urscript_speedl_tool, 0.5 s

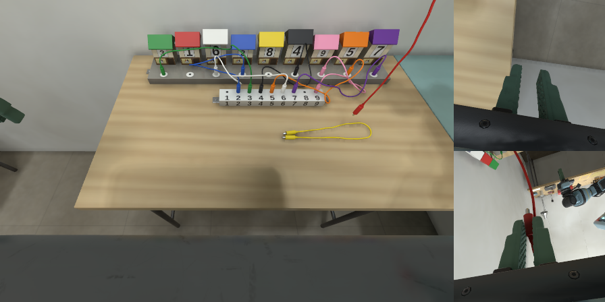R 377 -45 339, -88 47 8, -10 -2 -99, 10. L -390 261 223, 0 100 8, -100 0 8, 20. Base. Head 0 60. Camera 444, 0 87 50, 100 0 0

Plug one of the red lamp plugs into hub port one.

speedl(in_tool([-0.004, 0.005, 0.011, 0.00, 0.00, 0.00]), a=5) # right
rq_move(255) # right
speedl(in_tool([0.000, 0.000, 0.000, 0.00, 0.00, 0.00]), a=5) # left
rq_move(209) # left
set_base([0.000, 0.000, 0.000])
set_head([0.00, 0.00])
